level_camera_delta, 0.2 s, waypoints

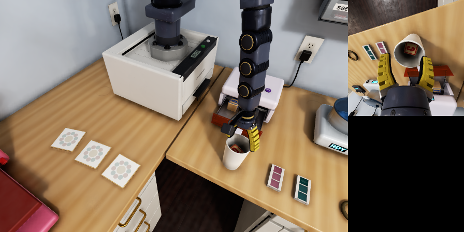R 202 468 339, 8 98 -19, -63 19 75, 59. Camera 605, 0 73 68, 100 0 0

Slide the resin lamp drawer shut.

R500497502500499500499
